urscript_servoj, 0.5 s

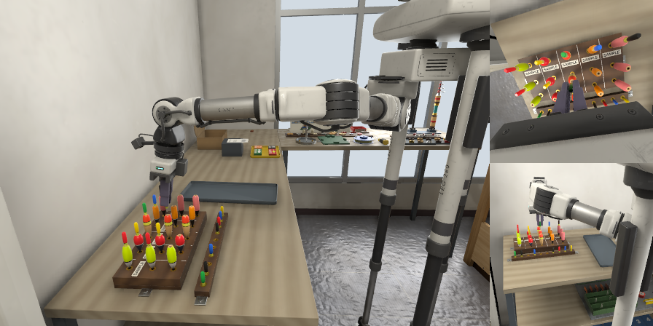R joints -53 101 100 66 77 76 -9, 876 226 144, 17 -1 -99, -5 -100 0, 8. Torso joints 618. Base. Camera 657 866 457, 2 -95 -32, -100 -2 -2
servoj([-0.9309, 1.7644, 1.7406, 1.1510, 1.3515, 1.3319, -0.1507])
rq_move(237)
set_torso([0.618])
set_base([0.000, 0.000, 0.0000])

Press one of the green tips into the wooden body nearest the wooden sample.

servoj([-0.9311, 1.7508, 1.7497, 1.1549, 1.3609, 1.3170, -0.1540])
rq_move(255)
